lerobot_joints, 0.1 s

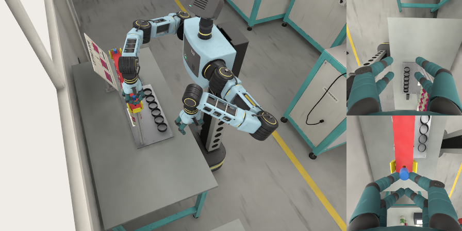R joints 104 -13 -84 55 -81 100 69, 457 125 1189, 0 0 -100, -100 0 0, 14, tips 19 -15 131, 19 15 131, -19 7 128, -19 -6 128. L joints 105 104 -79 140 -71 108 40, 273 349 1172, 0 -2 -100, 100 1 0, 44, tips 18 30 131, 19 -30 131, -19 -30 131, -19 31 131. Torso joints 801. Base. Camera 550 875 2079, -21 -55 -81, -93 36 0
{"right_j1.pos": 103.6, "right_j2.pos": -13.0, "right_j3.pos": -83.9, "right_j4.pos": 54.8, "right_j5.pos": -80.8, "right_j6.pos": 99.7, "right_j7.pos": 69.1, "right_grip.pos": 12, "right_thumb_x.pos": 18.5, "right_thumb_y.pos": -14.6, "right_thumb_z.pos": 130.6, "right_index_x.pos": 18.6, "right_index_y.pos": 15.4, "right_index_z.pos": 130.9, "right_middle_x.pos": -18.6, "right_middle_y.pos": 6.9, "right_middle_z.pos": 128.0, "right_ring_x.pos": -18.6, "right_ring_y.pos": -5.6, "right_ring_z.pos": 128.0, "left_j1.pos": 105.2, "left_j2.pos": 103.7, "left_j3.pos": -78.6, "left_j4.pos": 139.9, "left_j5.pos": -70.7, "left_j6.pos": 108.4, "left_j7.pos": 40.0, "left_grip.pos": 40, "left_thumb_x.pos": 18.4, "left_thumb_y.pos": 30.4, "left_thumb_z.pos": 131.0, "left_index_x.pos": 18.6, "left_index_y.pos": -30.2, "left_index_z.pos": 130.8, "left_middle_x.pos": -18.6, "left_middle_y.pos": -30.4, "left_middle_z.pos": 130.9, "left_ring_x.pos": -18.6, "left_ring_y.pos": 30.7, "left_ring_z.pos": 130.9, "t1.pos": 800.8, "forward.pos": 0.0, "left.pos": 0.0, "turn_left.pos": 0.0}

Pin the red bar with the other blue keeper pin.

{"right_j1.pos": 103.5, "right_j2.pos": -13.2, "right_j3.pos": -84.0, "right_j4.pos": 54.5, "right_j5.pos": -80.9, "right_j6.pos": 99.6, "right_j7.pos": 69.0, "right_grip.pos": 0, "right_thumb_x.pos": 18.5, "right_thumb_y.pos": -5.6, "right_thumb_z.pos": 127.6, "right_index_x.pos": 18.6, "right_index_y.pos": 0.6, "right_index_z.pos": 125.0, "right_middle_x.pos": -18.6, "right_middle_y.pos": 2.6, "right_middle_z.pos": 125.9, "right_ring_x.pos": -18.6, "right_ring_y.pos": 0.0, "right_ring_z.pos": 125.9, "left_j1.pos": 105.2, "left_j2.pos": 103.7, "left_j3.pos": -78.6, "left_j4.pos": 139.9, "left_j5.pos": -70.7, "left_j6.pos": 108.4, "left_j7.pos": 40.0, "left_grip.pos": 40, "left_thumb_x.pos": 18.4, "left_thumb_y.pos": 30.4, "left_thumb_z.pos": 131.1, "left_index_x.pos": 18.6, "left_index_y.pos": -31.0, "left_index_z.pos": 130.9, "left_middle_x.pos": -18.6, "left_middle_y.pos": -31.2, "left_middle_z.pos": 131.0, "left_ring_x.pos": -18.6, "left_ring_y.pos": 30.8, "left_ring_z.pos": 130.8, "t1.pos": 800.8, "forward.pos": 0.0, "left.pos": 0.0, "turn_left.pos": 0.0}
